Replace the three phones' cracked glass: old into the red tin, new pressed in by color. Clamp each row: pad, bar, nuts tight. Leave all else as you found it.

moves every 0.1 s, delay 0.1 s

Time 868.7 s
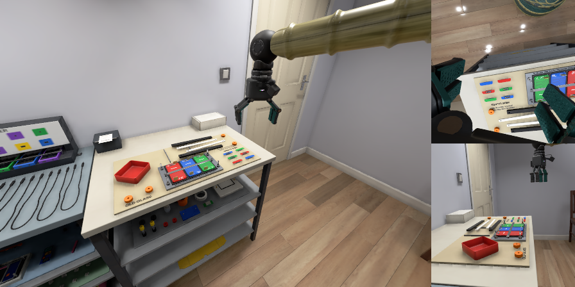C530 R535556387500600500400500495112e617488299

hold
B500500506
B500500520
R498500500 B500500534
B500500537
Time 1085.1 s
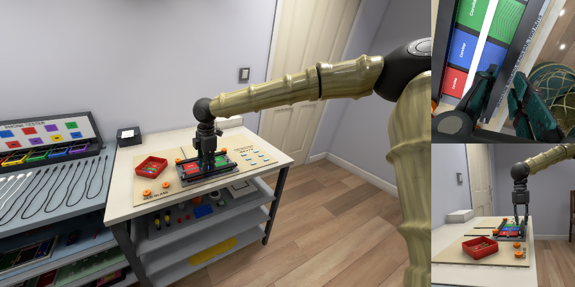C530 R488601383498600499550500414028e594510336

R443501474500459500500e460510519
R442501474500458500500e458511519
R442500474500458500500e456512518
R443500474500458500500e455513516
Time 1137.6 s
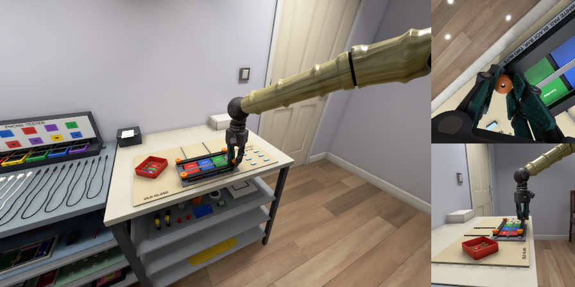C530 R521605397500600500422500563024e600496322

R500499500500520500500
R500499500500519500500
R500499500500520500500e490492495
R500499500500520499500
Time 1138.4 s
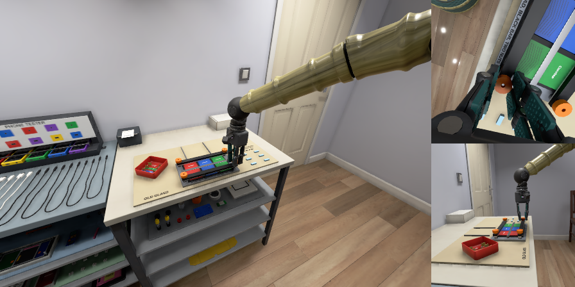C530 R521604397499600500449500586024e594491319

hold
hold
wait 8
R500500500500500500511
hold
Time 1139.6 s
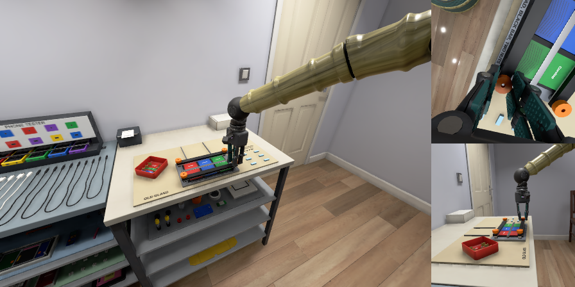C530 R521604397499600500449500586023e594491319

hold
hold
R499497499
R499491499500499500500
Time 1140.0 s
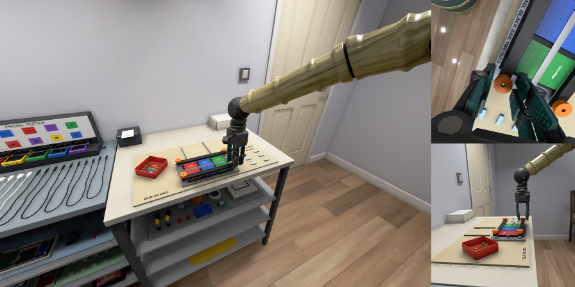C530 R521605397499600500449500586034e594491319

R493487497500493500506
R482486493500483500500e501501502
R471489488500472500500e499505507
R464495485500464500500e495508511
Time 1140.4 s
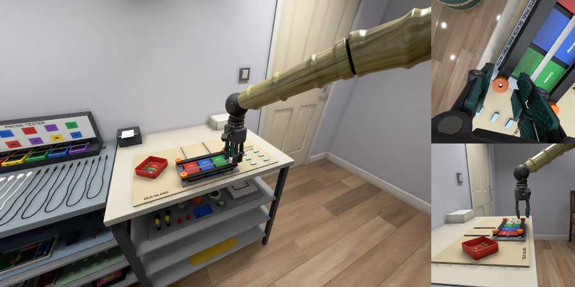C530 R517600395499600500439500579041e595491319

R460499483500460500500e492511515
R458500482500458500500e490512517
R458500482500458500500e489512518
R458500482500458500500e487513518
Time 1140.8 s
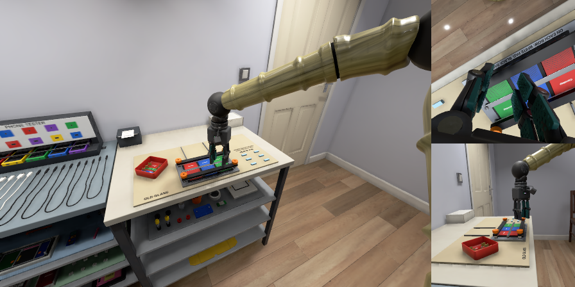C530 R501599388500600500405500531040e591495325

R458500482500459501500e485513518
R458501482500459501500e483514518
R460500483500460500500e482514517
R464501485500464500500e482513516
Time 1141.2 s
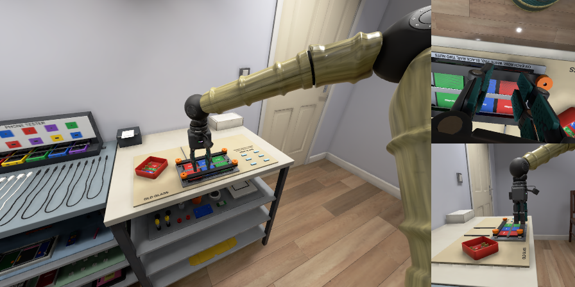C530 R482599380500600500405500469040e584501332

R470504488500470501500e484512514
R478511491500478501500e487512513
R487514494500486500500e491511510
R494512497
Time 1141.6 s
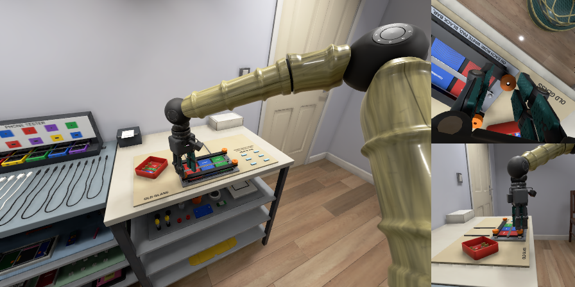C530 R469601375500600501428501430040e577506339

R499508499
hold
hold
hold
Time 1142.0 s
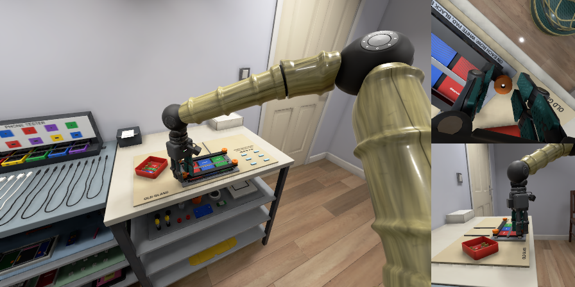C530 R468605374500600501432501426040e575507340

hold
hold
R499499500500510500477
R499499500500523500500
R499498500500535500500e490484490
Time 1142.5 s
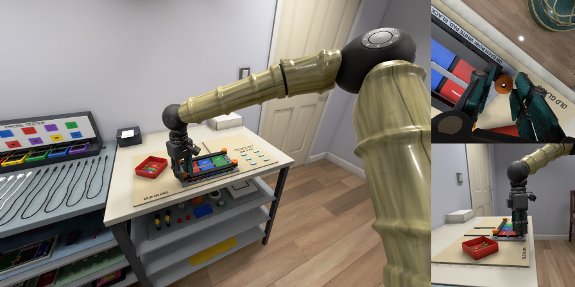C530 R467604374500600501425501434026e575506339

R500499500500545500500
R500499500500550500500e483476483
R500499500500549500500
R500499500500538500490e485482485
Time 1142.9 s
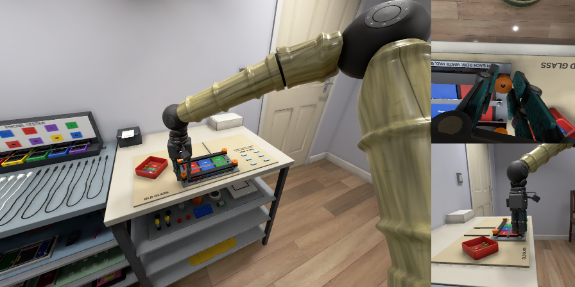C530 R467605374500600500400500493025e569498334

R500500500500489500500
hold
hold
hold
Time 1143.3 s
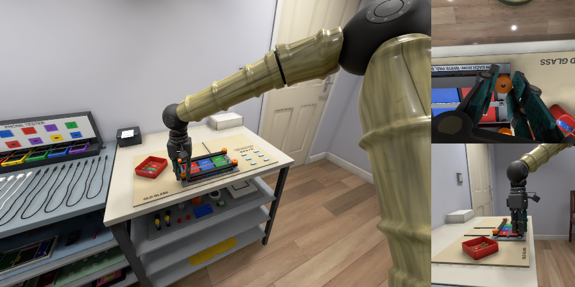C530 R467604374500600500400500493023e568497333

hold
hold
hold
hold
hold
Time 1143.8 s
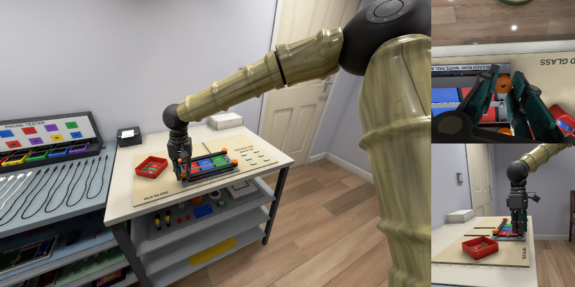C530 R467604374500600500400500492023e568497333

hold
hold
hold
R500500500500500500511
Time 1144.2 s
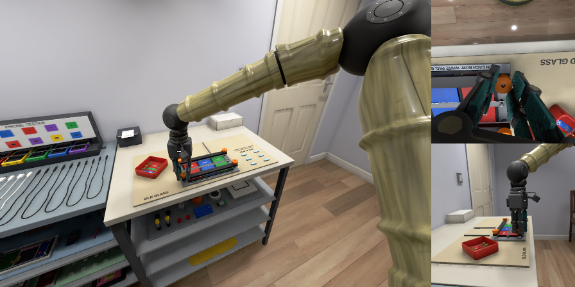C530 R467604374500600500400500492023e568497333

hold
hold
hold
hold
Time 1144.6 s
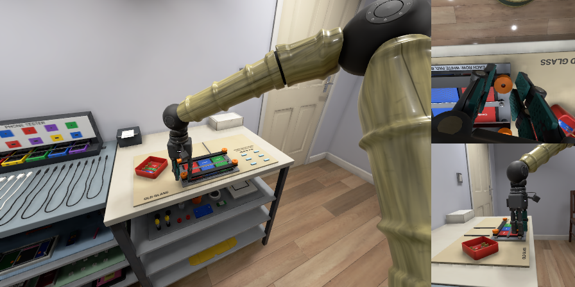C530 R467605374500600500400500492034e568497333

R500496500e502501501
R500490500e503499499
R502479497e506493493
R504468493500500500526e510488487
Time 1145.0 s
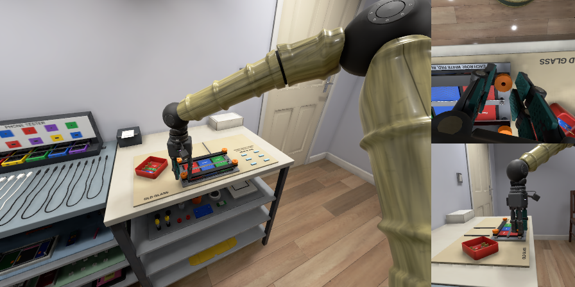C530 R467603374500600500400500492034e569497333

R508462487e514485482
R512462480e519483479
R514469478e520485480
R512477480e517489483
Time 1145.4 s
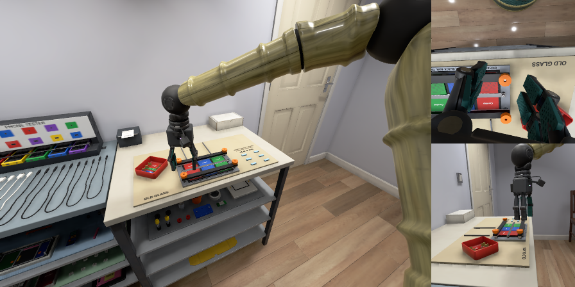C530 R471588369499600500400499492060e576491325

R509485485e512493488
R506491490e507496493
R503495495e503498496
Re500500499
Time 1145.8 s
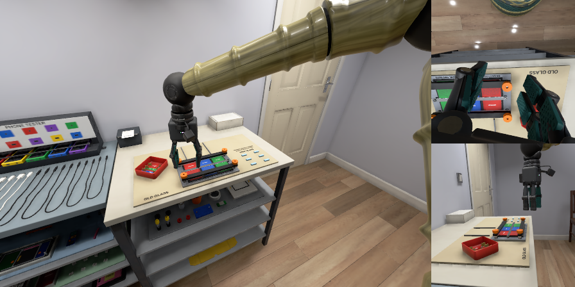C530 R475580362499600500400499492060e582487319

hold
hold
hold
hold
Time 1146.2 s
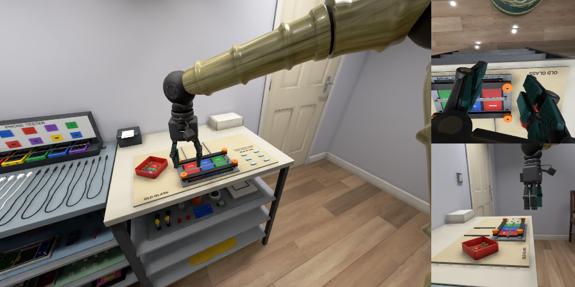C530 R475580362500600500400500492060e582487319

hold
hold
hold
hold
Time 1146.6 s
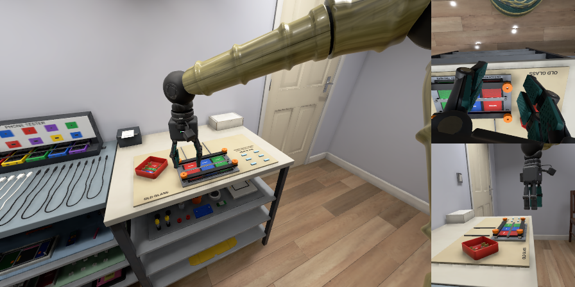C530 R475580362500600500400500492060e582487319

hold
